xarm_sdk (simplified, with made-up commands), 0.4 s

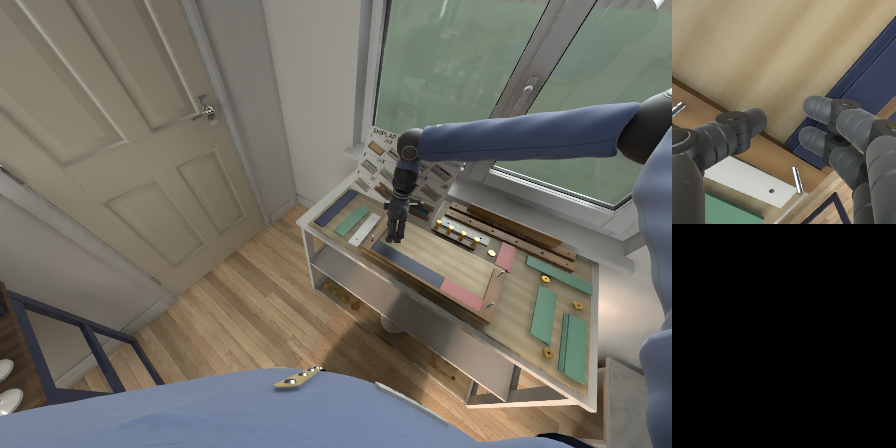R 705 -71 814, -11 -1 -99, -98 -18 11, 29, tips 0 -27 176, 15 25 178, -15 25 178. Base. Camera 133 13 1506, 63 15 -76, 23 -97 0
arm.set_servo_cartesian([704.9, -71.2, 813.7, 173.7, 0.5, -79.5])
arm.set_gripper_position(164)
arm.move_thumb(0.0, -26.6, 176.0)
arm.move_index(15.2, 25.5, 178.3)
arm.move_middle(-15.2, 25.0, 178.0)
base.move(0.0, 0.0, 0.0)

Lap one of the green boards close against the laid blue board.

arm.set_servo_cartesian([756.3, 11.3, 814.6, 177.7, 0.2, -50.1])
arm.set_gripper_position(167)
arm.move_thumb(0.0, -27.2, 176.8)
arm.move_index(15.2, 26.0, 178.5)
arm.move_middle(-15.2, 25.6, 178.5)
base.move(0.1, 0.0, 0.0)
